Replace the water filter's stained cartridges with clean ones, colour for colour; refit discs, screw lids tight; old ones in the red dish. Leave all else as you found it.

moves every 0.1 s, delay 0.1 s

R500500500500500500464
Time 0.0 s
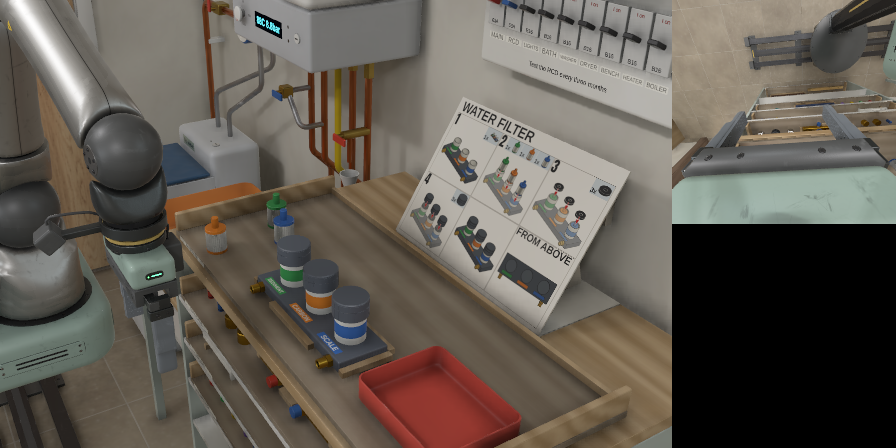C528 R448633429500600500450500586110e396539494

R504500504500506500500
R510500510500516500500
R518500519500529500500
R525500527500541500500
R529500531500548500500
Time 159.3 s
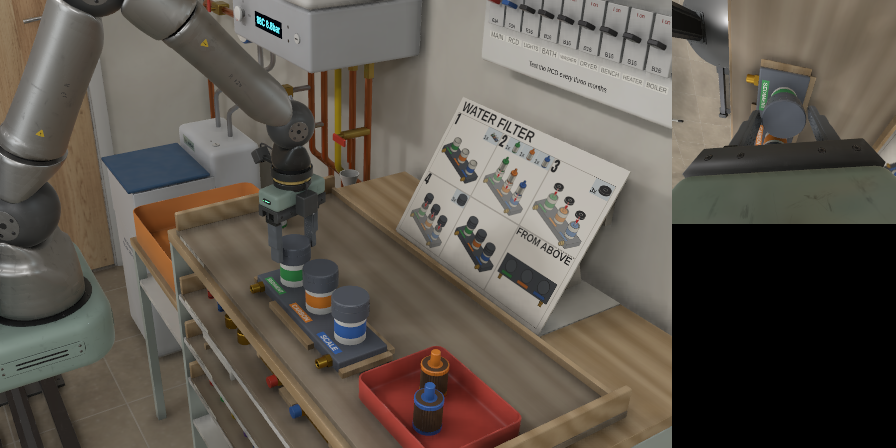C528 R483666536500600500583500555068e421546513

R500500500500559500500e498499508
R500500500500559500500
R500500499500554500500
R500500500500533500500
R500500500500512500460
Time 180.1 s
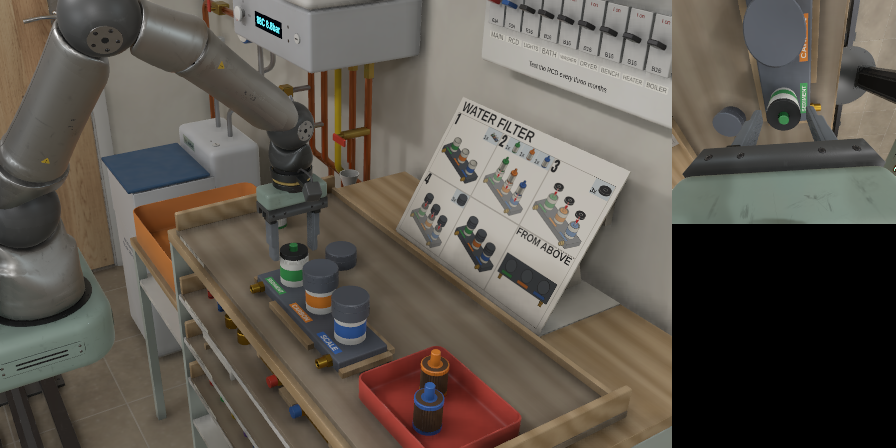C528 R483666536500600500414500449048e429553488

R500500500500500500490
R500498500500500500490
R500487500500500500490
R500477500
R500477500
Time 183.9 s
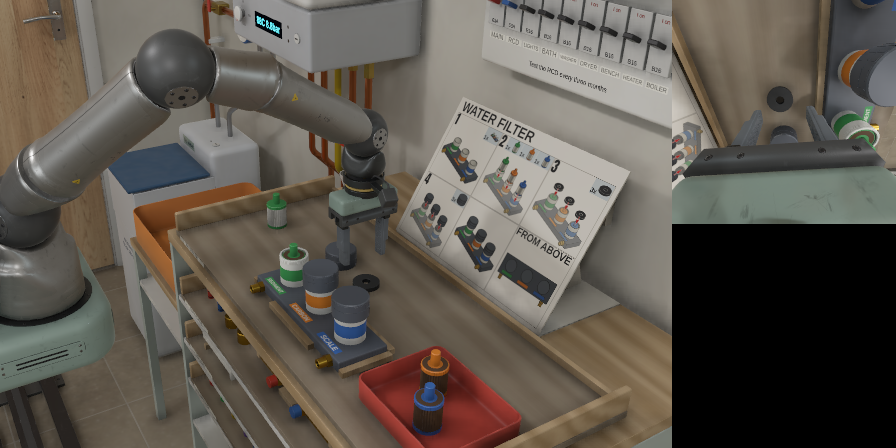C528 R510665540501600500414501449063e444565488

R445482493
R443498493500500501500
R457510494
R475517497
R489518499
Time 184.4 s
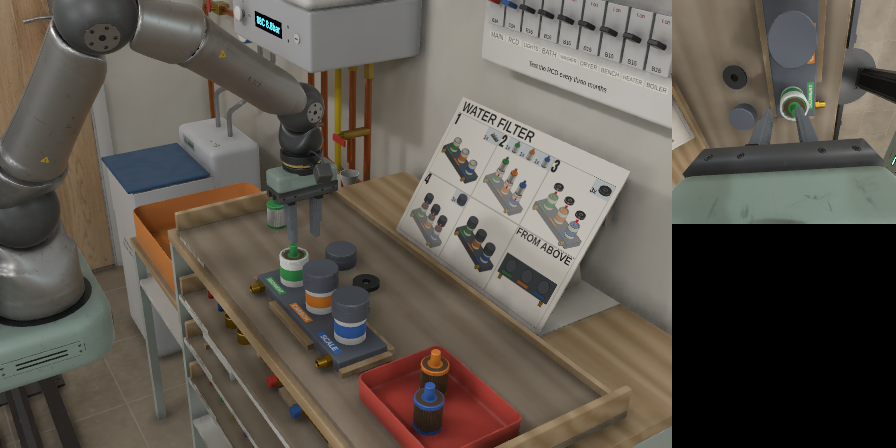C528 R485661536501600500414501449032e427552488

R496514500
R500507500
R501502500
hold
hold
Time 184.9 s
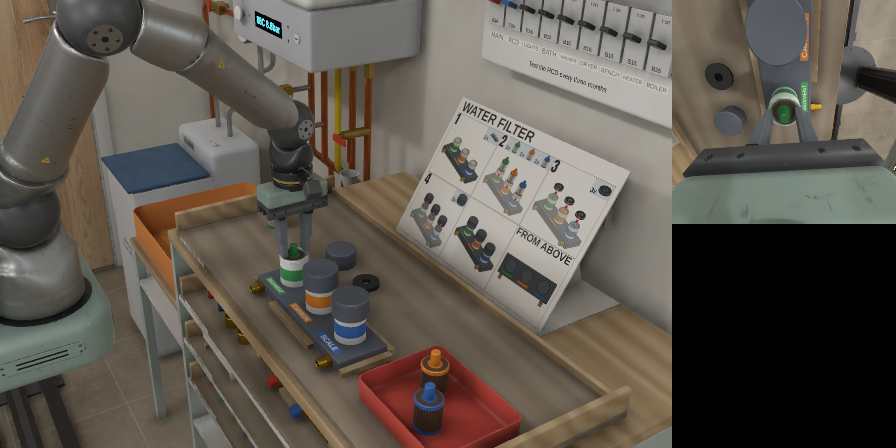C528 R483665536500600500414500449032e429553488

R500500500500500500468
hold
hold
hold
R500495500
R500485500
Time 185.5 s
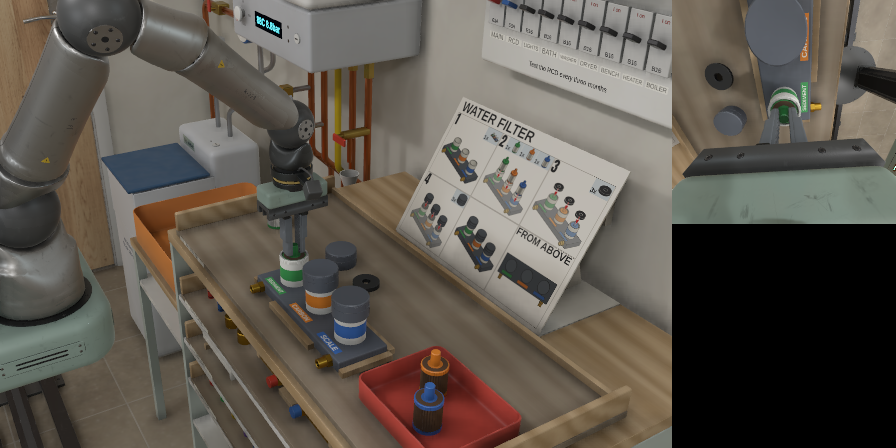C528 R483665536500600500414500449013e428553488

R500469499e483491498
R500454499
R504448493
R509449484
R516458472
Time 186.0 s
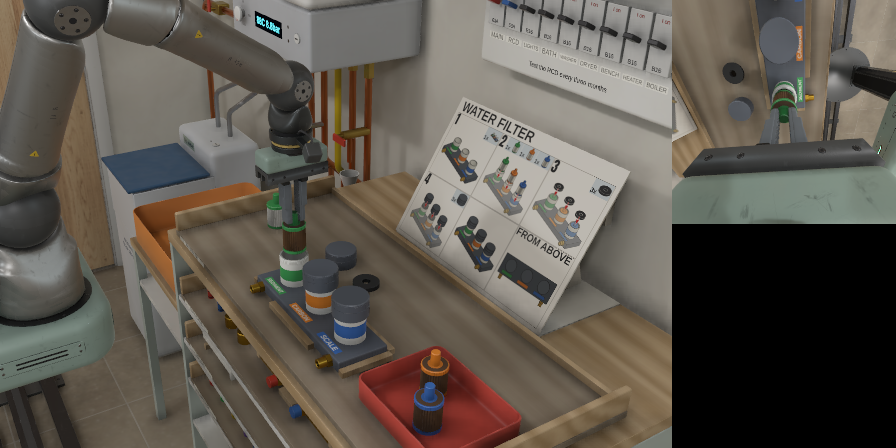C528 R485644534500600500414500449013e415546488

R522472460
R527485452
R529494449e511513476
R528499449e513515474
R528501449e514516477
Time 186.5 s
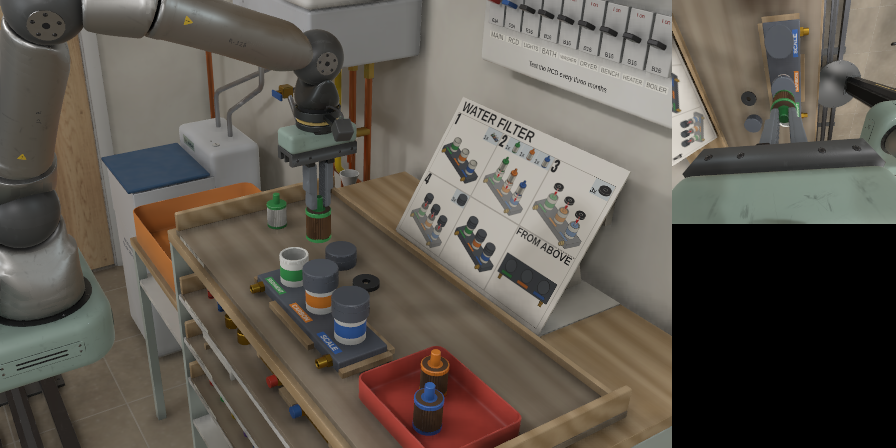C528 R498633511500600500414500449013e417551478

R528500450e515517479
R529500450e516518480
R528501450e517520481
R528501450e518522482
R528506450
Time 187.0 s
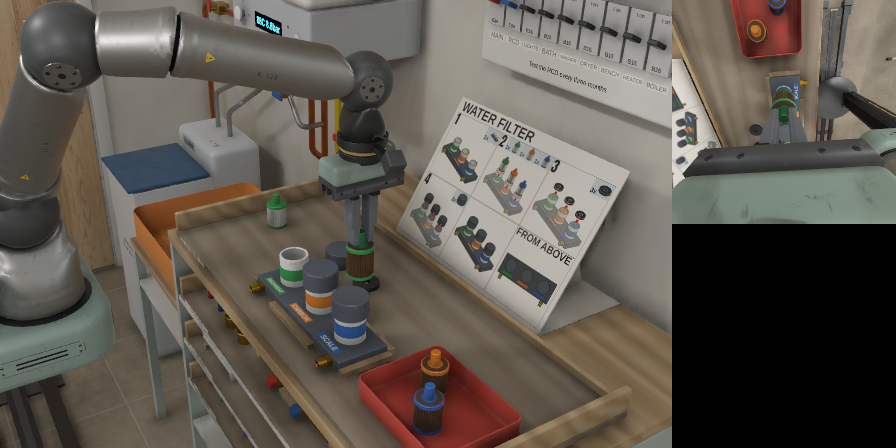C528 R513633483500600500414500449013e427562466

R527514452
R523525460
R516535471
R509535484
R504524494
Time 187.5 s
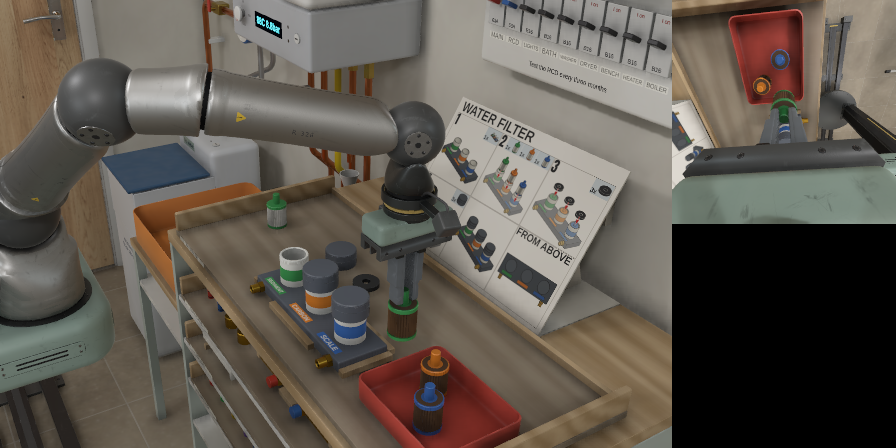C528 R525646461499600500414500449013e436575459

R501512499
R500504500
hold
hold
hold
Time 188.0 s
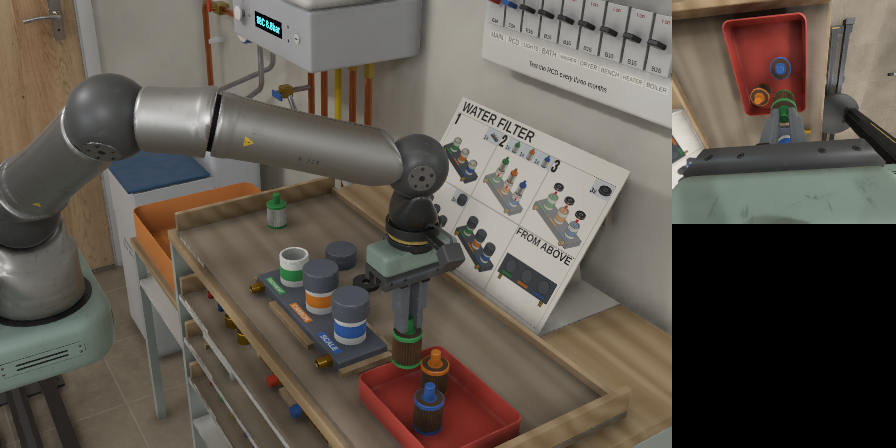C528 R526650460500600500414500449013e437576459

hold
R500513501
R500527501e504510493
R500539500e506515491
R500542499e507516492
R500532500e506512495
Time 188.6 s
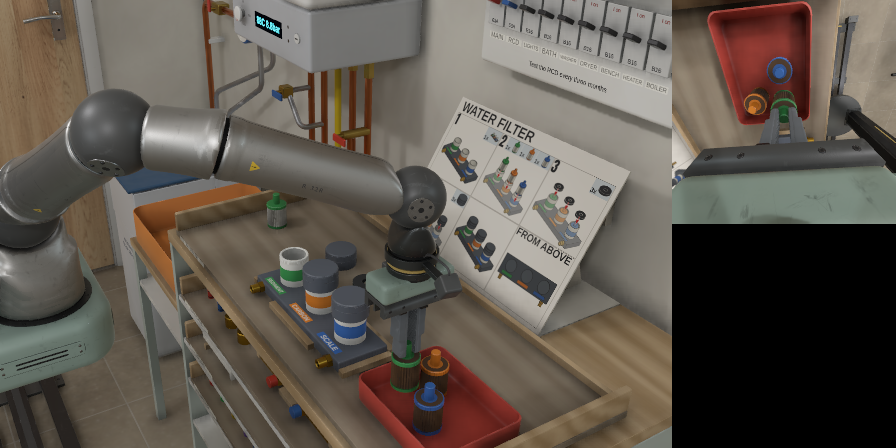C528 R526666460500600500414500449013e439582455

R500517501e503506497
R499507500
R500502500500500500519
hold
hold
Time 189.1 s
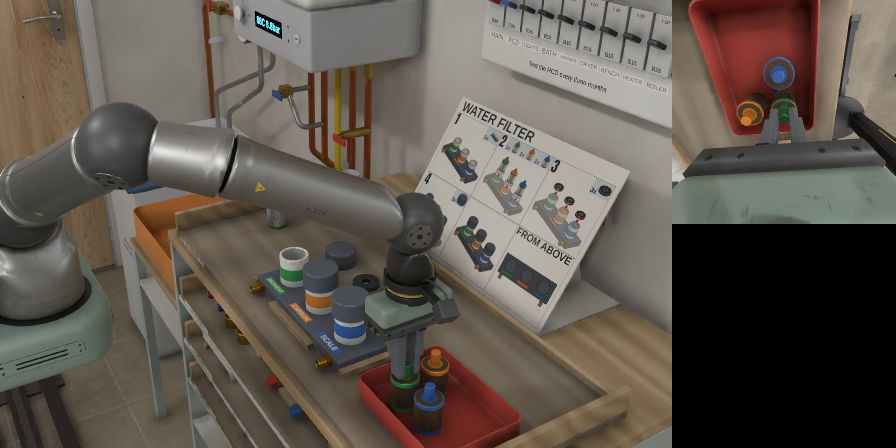C528 R526670461500600500414500449032e440583455

hold
R500498500
R500489500
R499479503
R493476517
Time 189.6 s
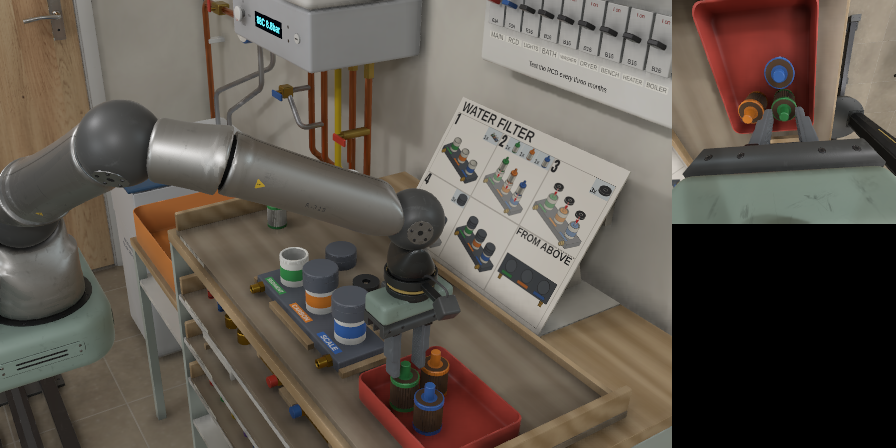C528 R525666461500600500414500449032e439581456

R486478535
R481485548
R478493555e490478516
R477498558
R477500557
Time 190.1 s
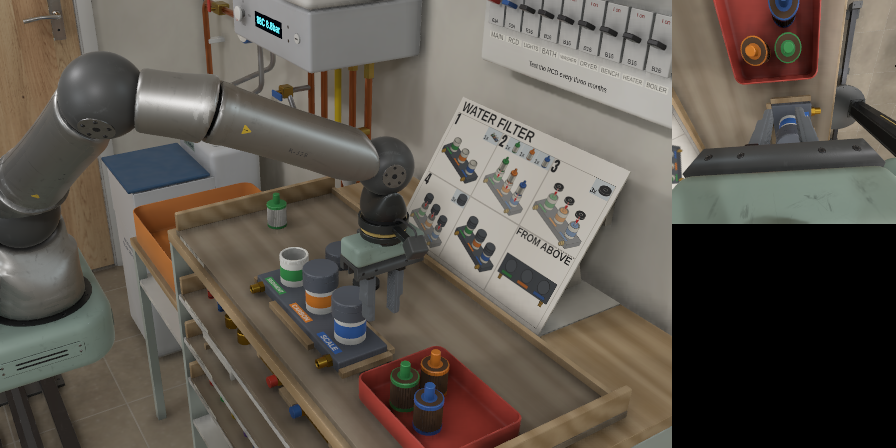C528 R515659487500600500414500449032e434568464

R477500558
R477500558
R477500557e500488521
R477500557e502490521
R477500558e503491524
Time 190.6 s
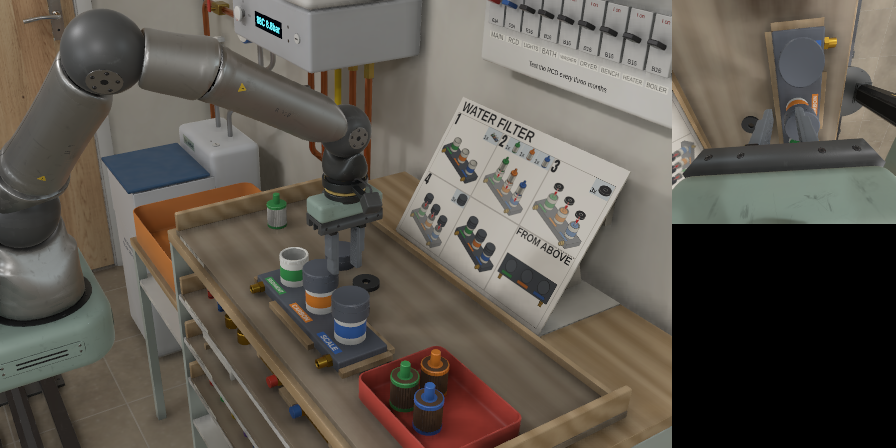C528 R502659519500600500414500449032e433560477

R477500558e504492526
R478500558e505494527
R477499558e506496528
R477499558e507497528
R477500557e508499529
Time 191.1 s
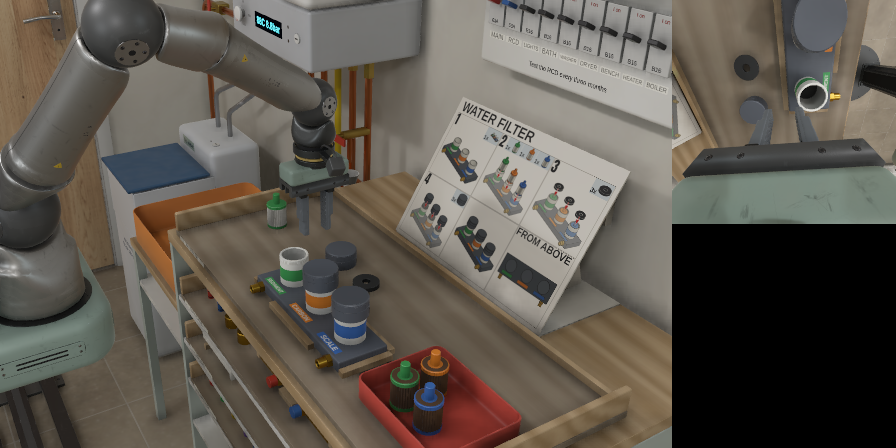C528 R490659551500600500414500449032e436557492

R478501557e509501530
R477500557e510502532
R477500557e510504533
R477501557e510507535
R479505554e510509535
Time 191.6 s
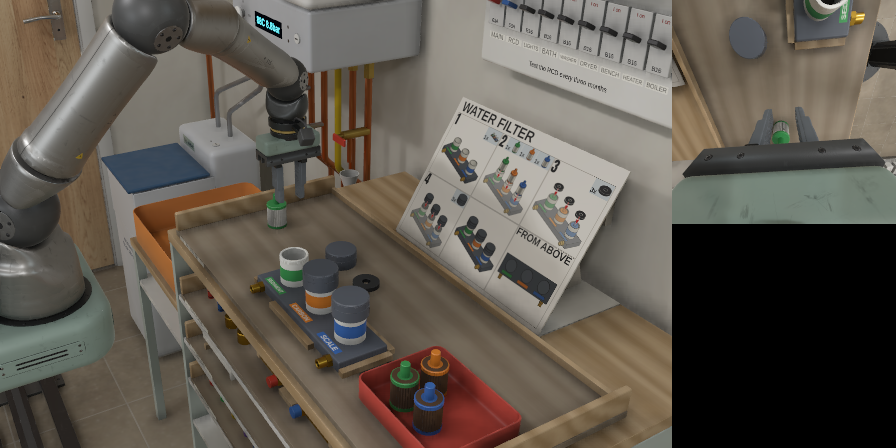C528 R477659582500600500414500449032e441559511

R481507547e510510533
R488509531
R495508515
R498505504
hold
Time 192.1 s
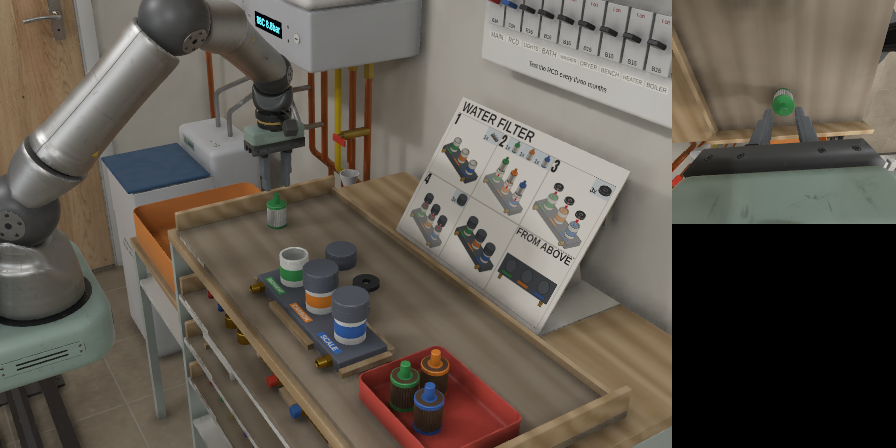C528 R471663597500600500414500449032e445562521

hold
hold
hold
R500510502
R500519503
R500519503
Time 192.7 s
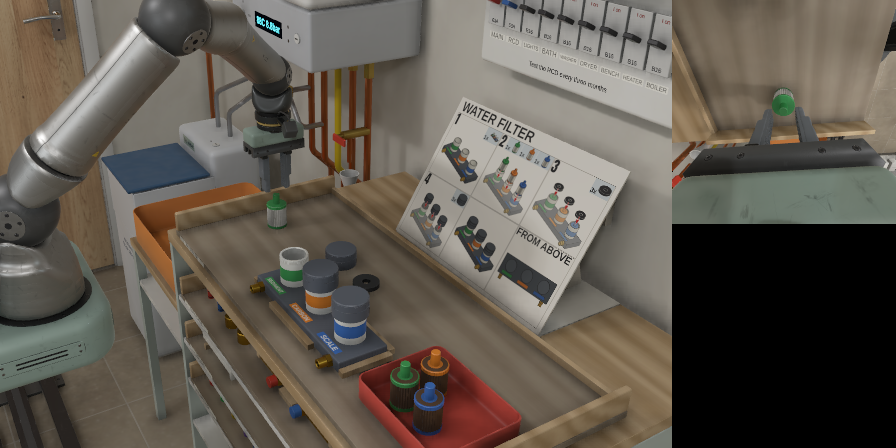C528 R471666597500600500414500449032e446564523

R499513501
R500507500
R500503500500501500468
R500500500
hold
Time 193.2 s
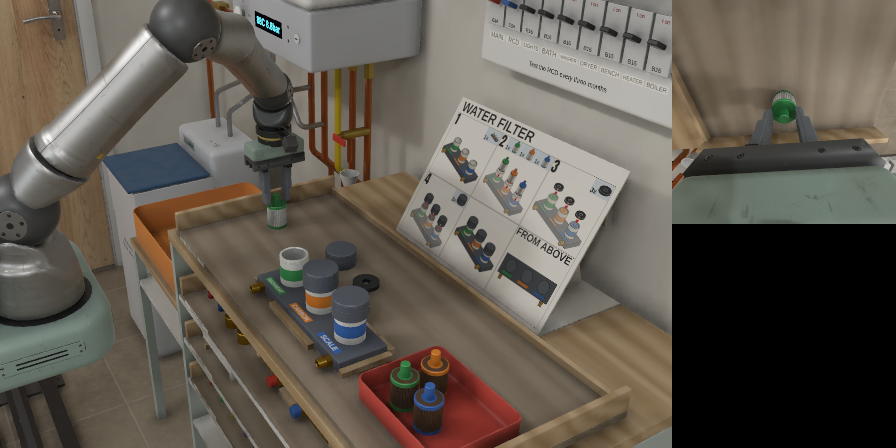C528 R471671598500600500413500450018e447566524

hold
R500498500
R500488500
R501475497
R503462485
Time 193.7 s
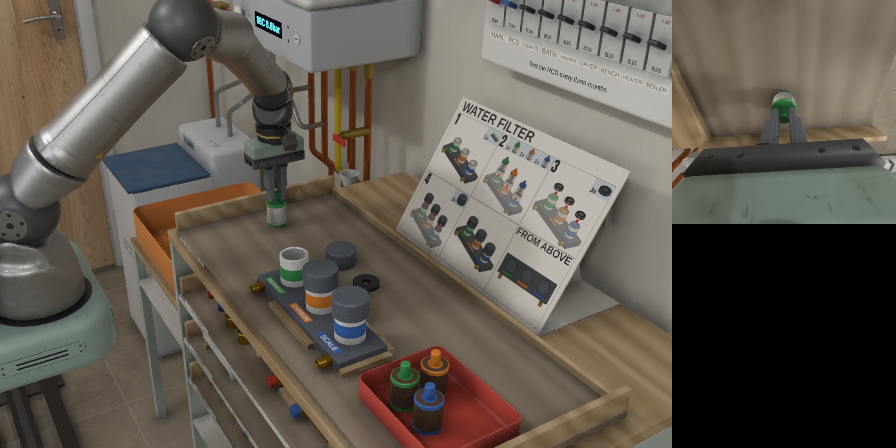C528 R471668598500600500413500450013e445563523

R505456472e479479470
R508465457
R511479446
R512491441
R512497439
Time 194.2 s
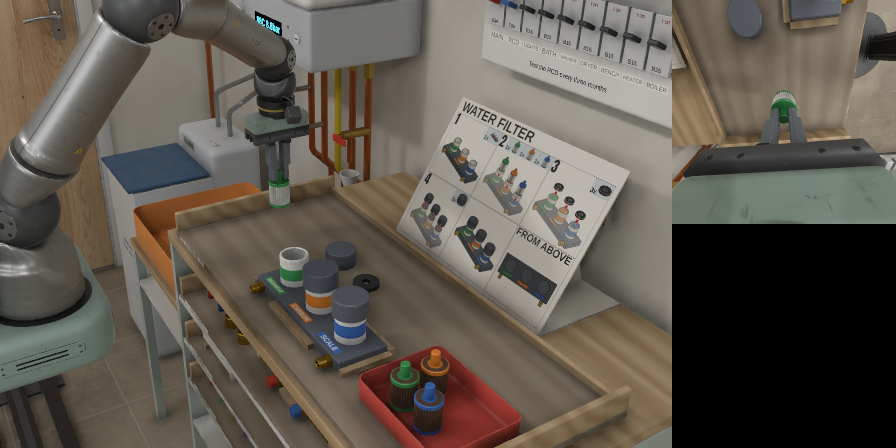C528 R475650576500600500413500450013e432552504

R512500439e480492467
R512500440e482495469
R512500442e482496473
R510500448e485497478
R506501464
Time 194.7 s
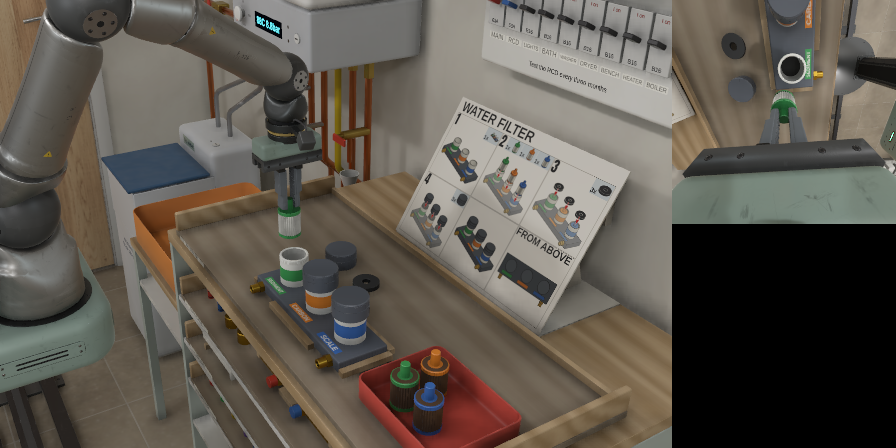C528 R482650541500600500413500450013e422549488

R504500481
R502500493
hold
hold
hold
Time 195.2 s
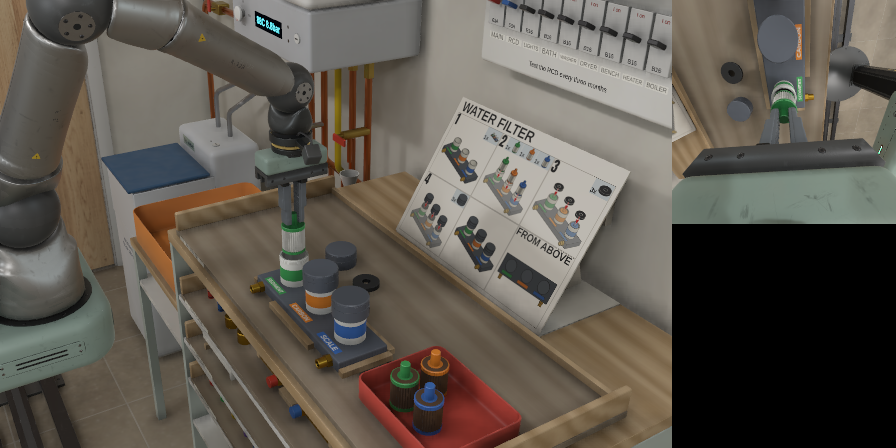C528 R483650536500600500413500450013e421549486

hold
R500504501
R500509501
R500516500
R500521500
R500526500
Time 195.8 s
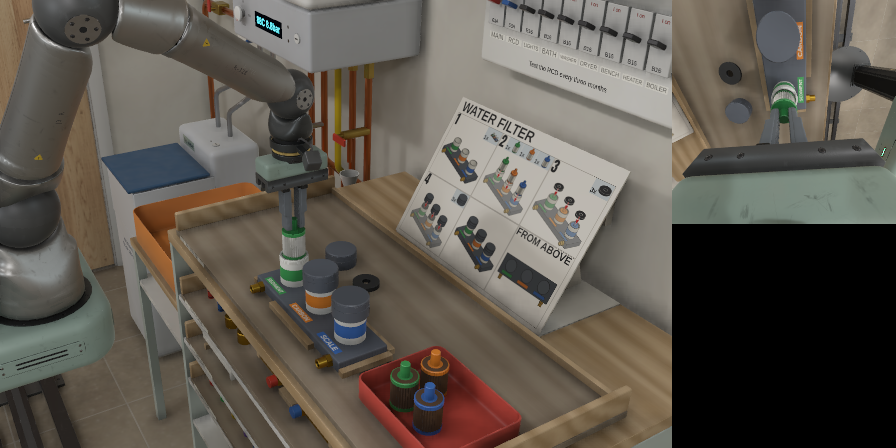C528 R483656536500600500413500450013e425551486

R500526500
R500519500
R500510500
R500504500
hold
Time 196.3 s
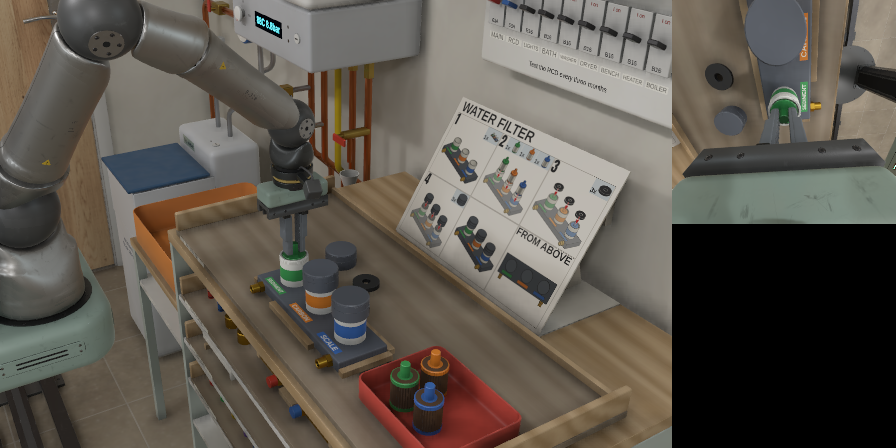C528 R483666536500600500413500450013e430554486

hold
R500500500500500500519
hold
hold
hold
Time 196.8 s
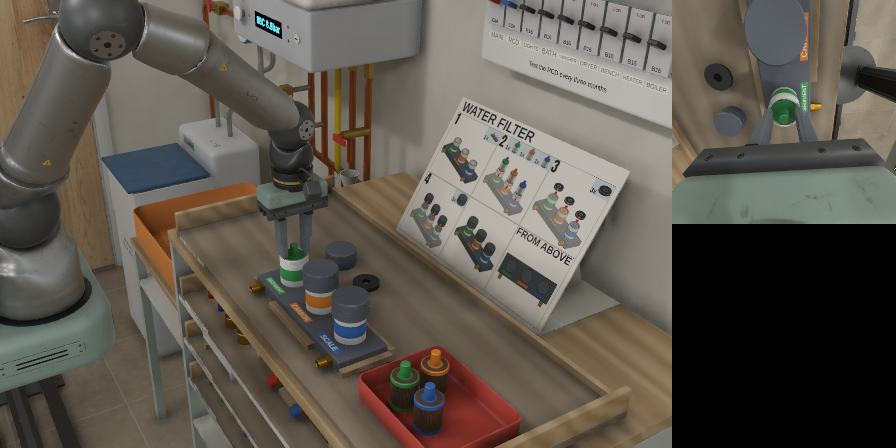C528 R483666536500600500413500450032e430554486

R500499500
R500491500
R502483500
R514481502
R529484504500500500531
R544491506500499500500e528520498
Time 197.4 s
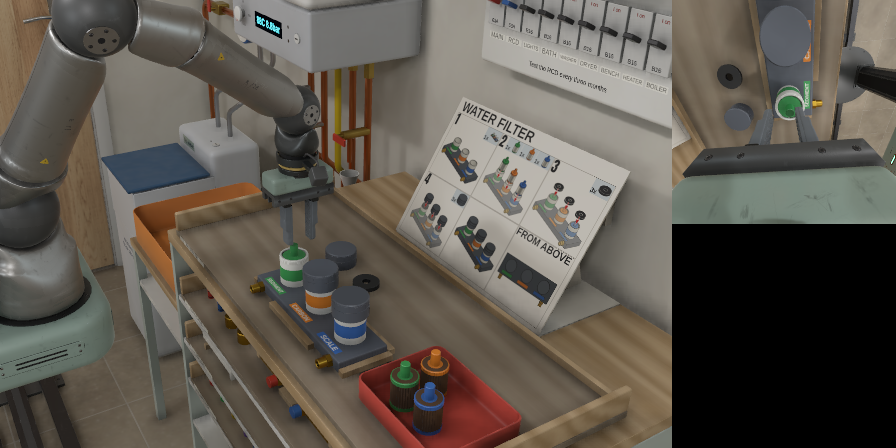C528 R490658537500600500413500450045e430554487

R551500507e538528500
R550516506
R543529506
R530540504
R516544502
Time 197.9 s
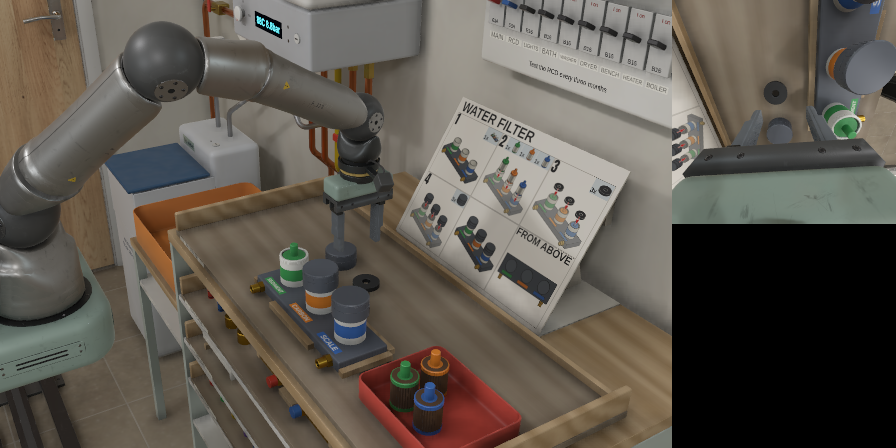C528 R513669540499600500414499449063e450571489

R506534501
R502520500
R500508500
hold
hold
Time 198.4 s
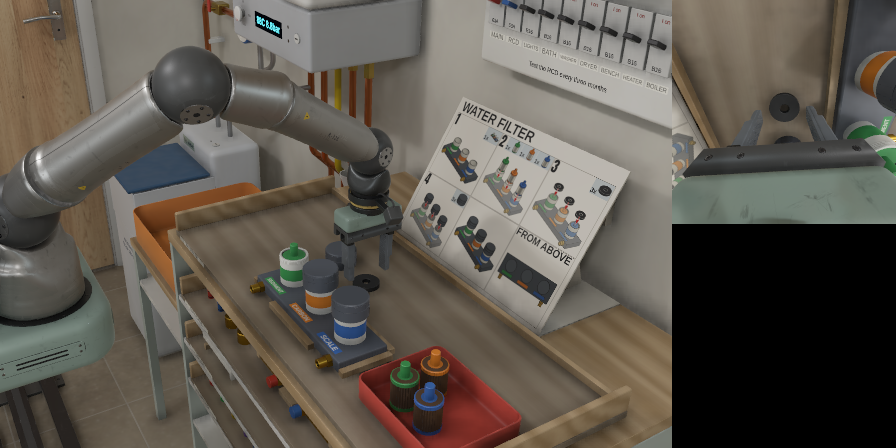C528 R515679540500600500414500449063e455576490

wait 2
R499508500
R499515500
R500515500e506509498
R500510500
R500505500
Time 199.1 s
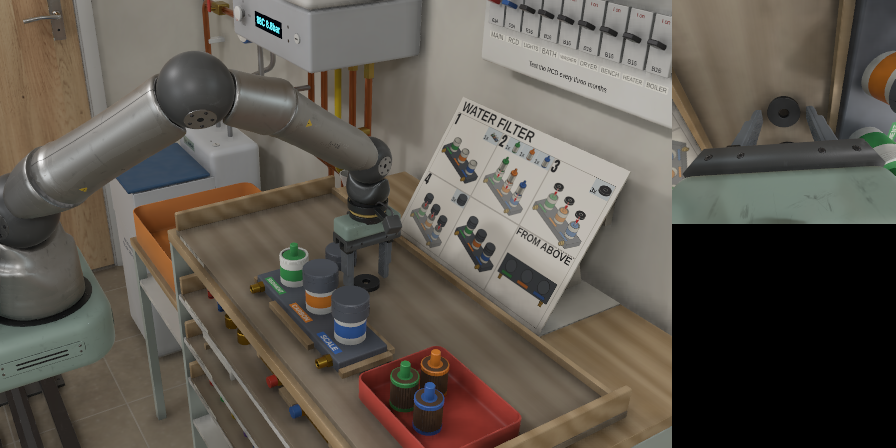C528 R515684540500600500414500449063e457579489

R500501500500500500460
R500500500500500500460
R500500500500500500460
R500500500500500500490
R500498500500500500490
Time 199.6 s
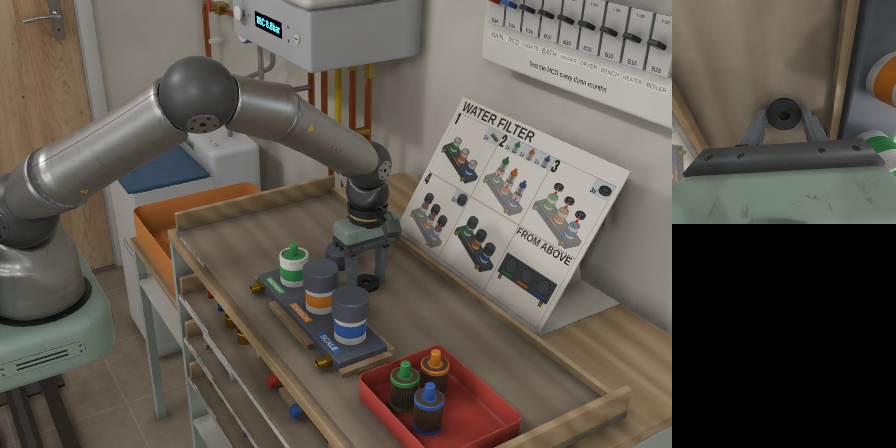C528 R515685540500600500414500449048e457579489

R499487500500500500490
R498474500
R492457499
R483448498
R466455495e463465492
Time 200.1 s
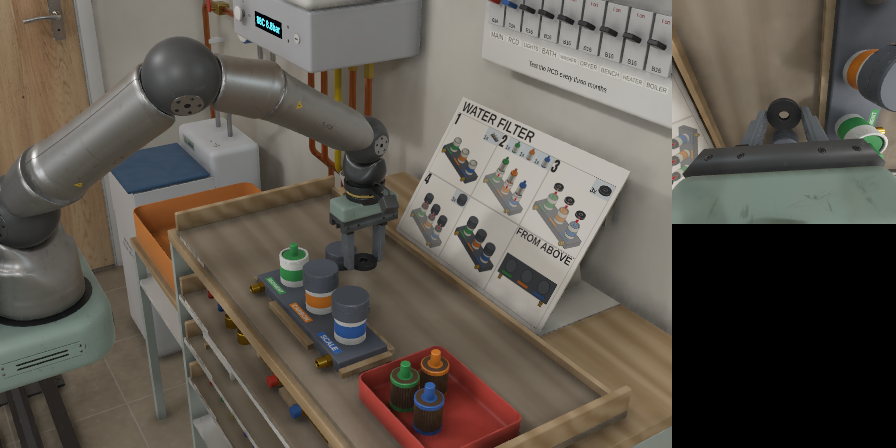C528 R511667540501600500414500449048e448569488

R451470493e458465491
R445485493e457468493
R446496494e461473497
R461501495
R479501497
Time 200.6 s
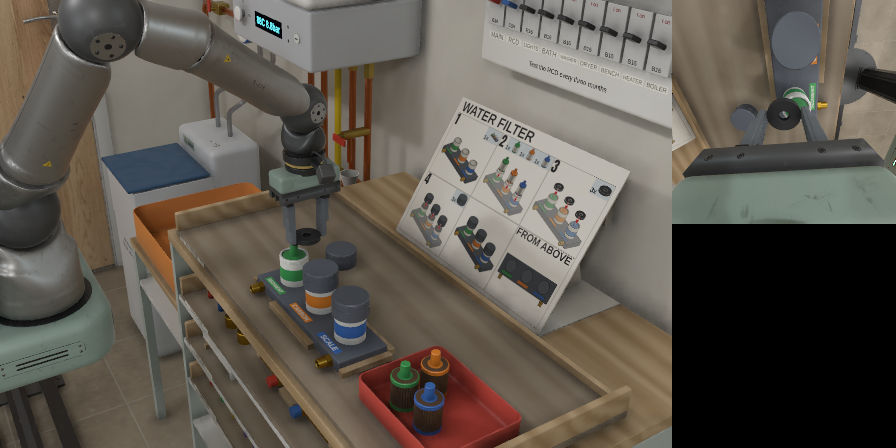C528 R485659536501600500414501449048e427553486

R492501499
hold
hold
hold
hold
R500504500
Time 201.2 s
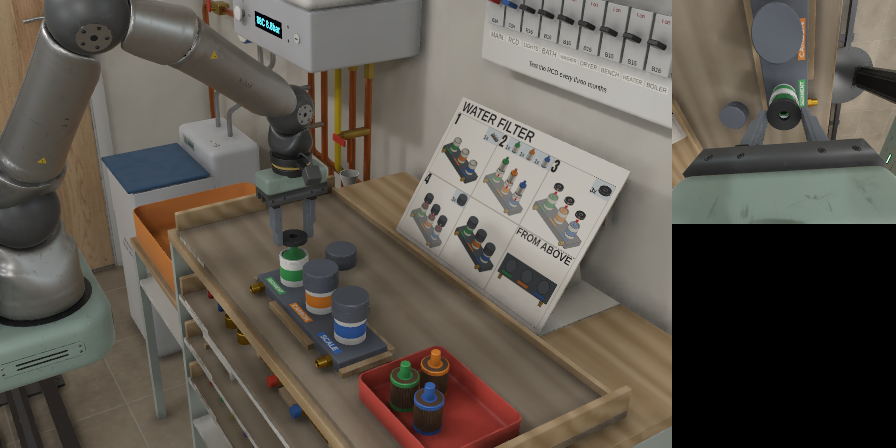C528 R483659536500600500414500449048e426552486

R500508500
R500512500
R499514500
R500512500
R500507501
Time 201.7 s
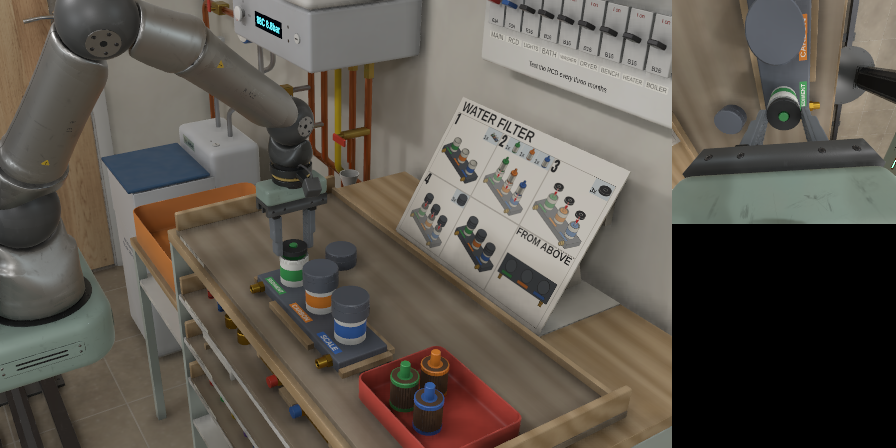C528 R483665536500600500414500449048e429554486

R500503500
R500501500500500500515
hold
hold
hold
R500498500
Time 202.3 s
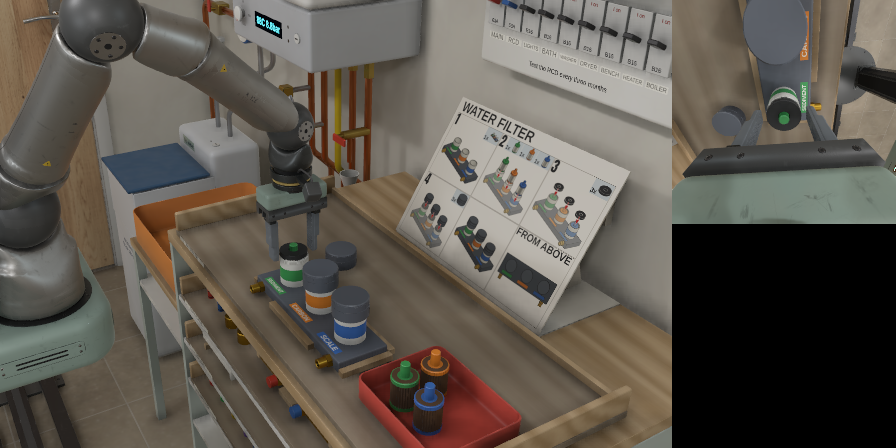C528 R483666536500600500414500449063e430555486

R500492500
R501485501
R506484506
R513486515500500500511
R523491527
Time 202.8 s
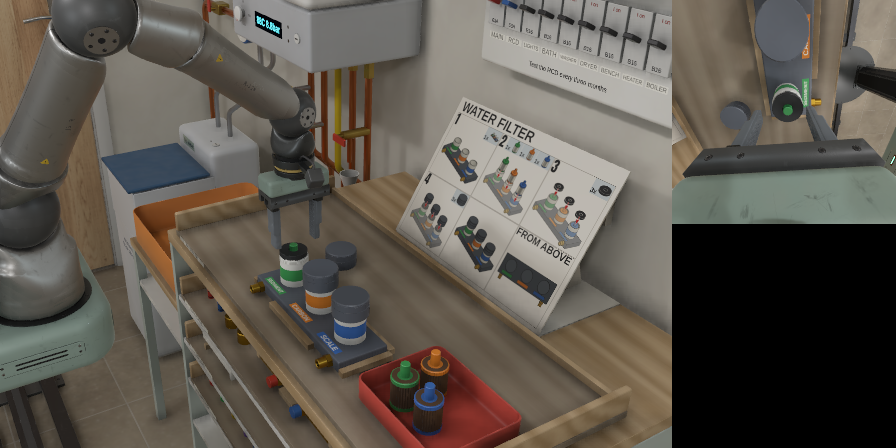C528 R486660540500600500414500449070e429554488

R531497535
R534507538e539525518
R532515536e539528519
R524526527e533526517
R514533517e525522513
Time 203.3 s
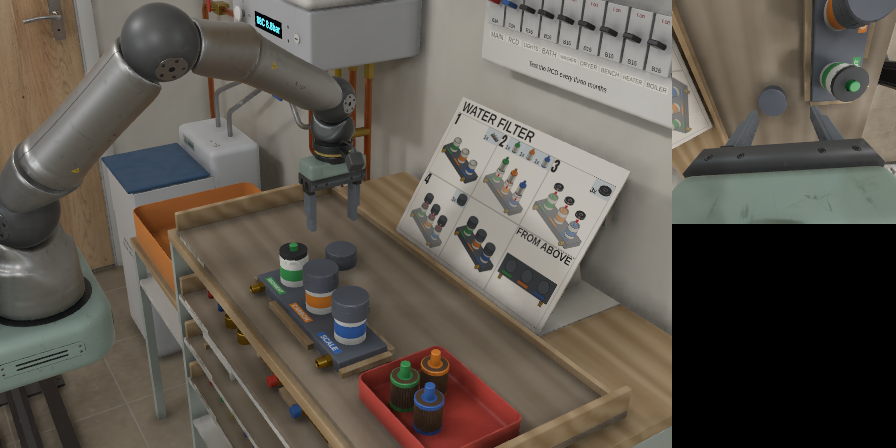C528 R502665558499600500414499449074e448566497

R506527507
R502516502
hold
hold
R500500500
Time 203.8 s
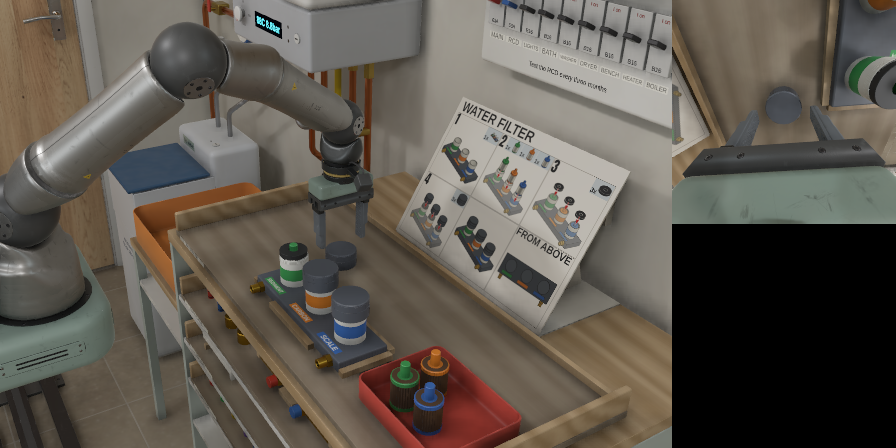C528 R504673560500600500414500449074e453571499

hold
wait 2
R500511501
R500522501
R501522500
R500515499
